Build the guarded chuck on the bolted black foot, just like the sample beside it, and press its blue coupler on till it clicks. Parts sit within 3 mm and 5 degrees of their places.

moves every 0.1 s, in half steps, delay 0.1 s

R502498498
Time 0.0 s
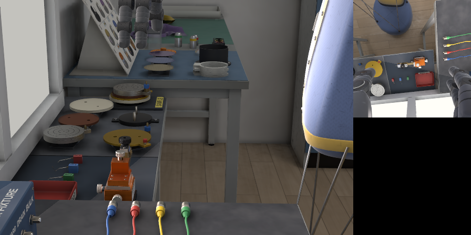C517 R487540528500600499480499402152t500408677i515590678m485590678e508433636

R499502506
R495506519500496500500
R487516540500492500500
R479526565500490500500t500501500i500499500m500499500
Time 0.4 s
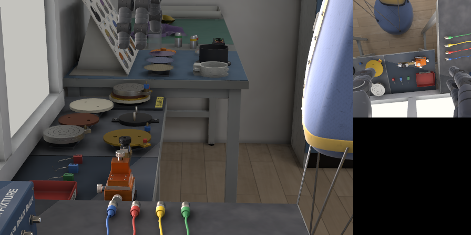C517 R485542532500600499483499401152t500408677i515590678m485590678e507434640

R473536587500486500500t500503501i500498501m500498501e492514576
R470540598500484500500t500509504i500493503m500493503
R469542604500484500500t500504501i500497501m500497501
R466544606502484500500t500510503i500492502m500492502
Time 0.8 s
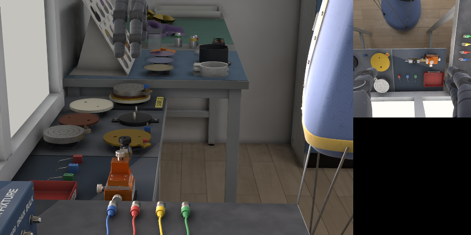C517 R479551553500600498494499400148t500415679i515586680m485586680e506438658

R467544604502482500500t500501500i500499500m500499500e503518582
R467542602502482500500t500513503i500490502m500490502e507516578
R467542602502484500500t500496498i500503499m500503499e507520578
R467542604502484500500t500505501i500496501m500496501e507524578
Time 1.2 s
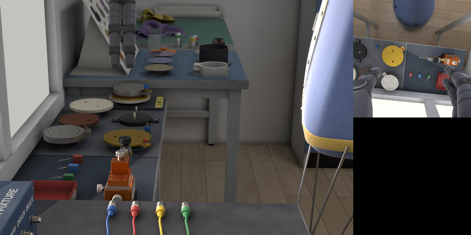C517 R471561576500600499507499400134t500423681i515579681m485579681e507442676

R467544604502484500500t500490496i500507497m500507497e510526577
R465544604502484500500i500506497m500506497e512526575
R465542604502482502500i500505497m500505497e513526571
R467542602502482502500t500498499i500501499m500501499e515526569
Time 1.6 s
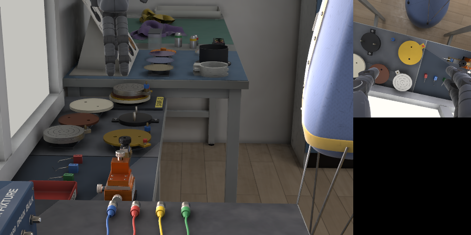C517 R463571599500600499520499402150t500414677i515586678m485586678e510448692

R467544602502484500500e516528565
R467544604502484500500i500499500m500499500e516528563
R465542604502484500500t500501500e516528561
R465542604500484502500e517528558
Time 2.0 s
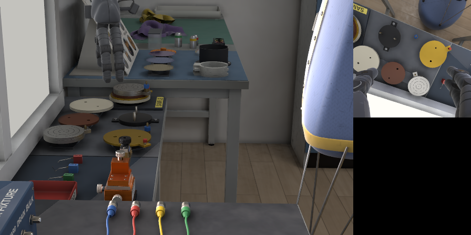C517 R455581622501600499532499405148t500414677i515585678m485585678e513453706

R465542602502482502500t500503501i500498501m500498501
R467542602502482502500t500510502i500492502m500492502
R467542602502484500500t500504501i500496501m500496501
R465542604502484500500t500513502i500489502m500489502e511558559
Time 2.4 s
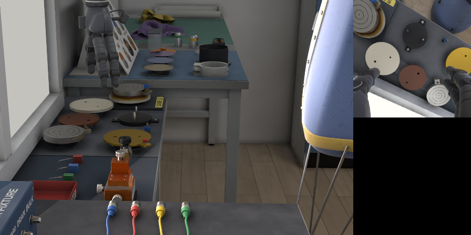C517 R448591644500600499544499410136t500421679i515579680m485579680e517460718

R466542596502484502500t500499499i500501499m500501499e509560556
R472544585502486502500t500505501i500496501m500496501e506556548
R480536560502490502500t500491497i500507498m500507498e502556539
R491532531e495554528
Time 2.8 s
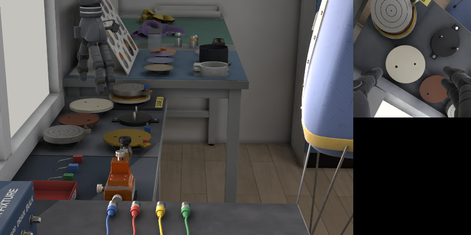C517 R441600663500600499553499415131t500423679i515577680m485577680e519472728

R496520512502498500500
hold
Rt500499500
hold
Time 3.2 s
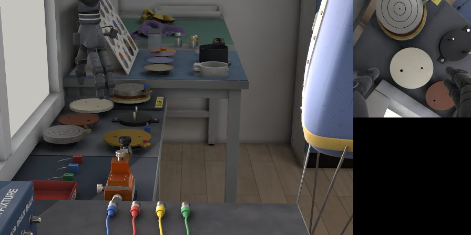C517 R441603665500600500554500416143t500416676i515582678m485582678e518475730

hold
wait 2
R501494494
hold
R503496496
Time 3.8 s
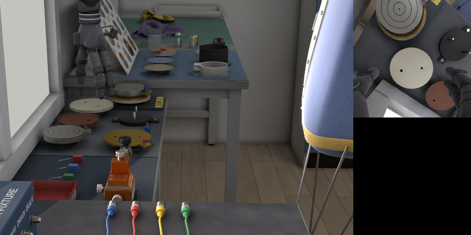C517 R441603664500600500554500416144t500416677i515582678m485582678e518475729

hold
hold
R500510498t500502500
R498524498t500506501i500497501m500496501
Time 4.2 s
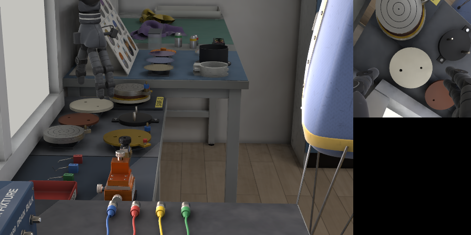C517 R441603664500600500554500416143t500416677i515582678m485582678e518475729

R496542497t500503500i500497500m500497500
R496552497500500502500t500507502i500495501m500495501
R498548498t500499499i500499499m500500499
R500532498t500505501i500496501m500496501
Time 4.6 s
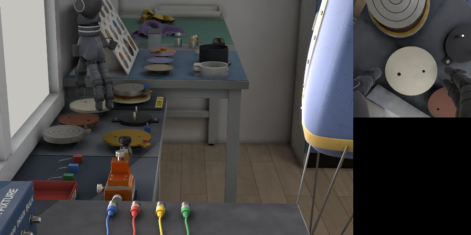C517 R440614664500600500554500416133t500422678i515578679m485578679e515482730

R503514496t500497499i500501499m500501499
hold
hold
Rt500504500i500497500m500497500
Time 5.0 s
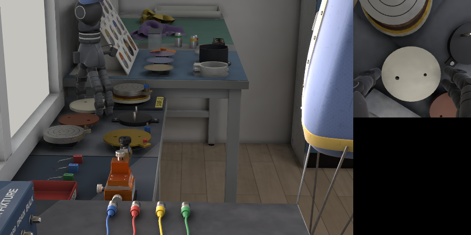C517 R440616664500600500554500416136t500420677i515579678m485579678e514483730

Rt500512500i500488500m500488500
Rt500512500i500488500m500488500
Rt500502500i500488500m500488500
Rt500499501i500499501m500498501
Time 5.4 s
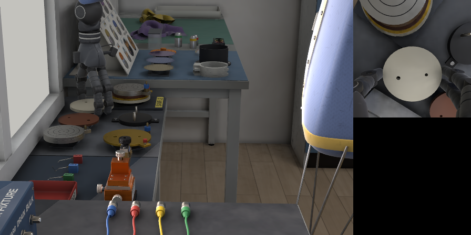C517 R440616664500600500554500416121t500426677i515569678m485570678e514484730

Rt500510503i500494502m500493502
Rt500522503i500489502m500488502
Rt500524501i500485501m500485501
R500496498t500525500i500482500m500481500
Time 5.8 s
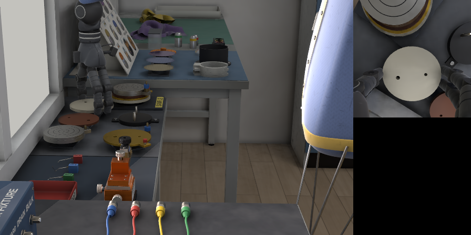C517 R440616664499600500554500416118t500428678i515569679m485569679e514483730

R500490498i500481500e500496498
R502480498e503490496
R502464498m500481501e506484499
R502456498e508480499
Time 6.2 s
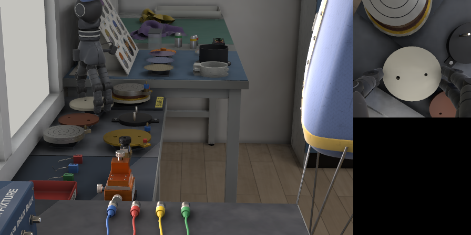C517 R440613664499600500554500416118t500428677i515568678m485569678e515481730

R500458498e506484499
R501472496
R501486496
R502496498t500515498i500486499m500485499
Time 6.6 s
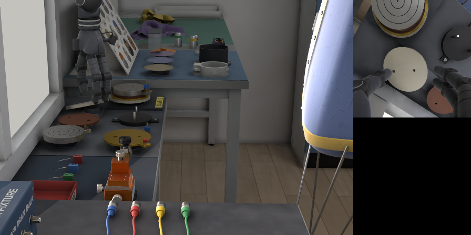C517 R440607664499600500554500416080t500450678i515552679m485552679e517478730

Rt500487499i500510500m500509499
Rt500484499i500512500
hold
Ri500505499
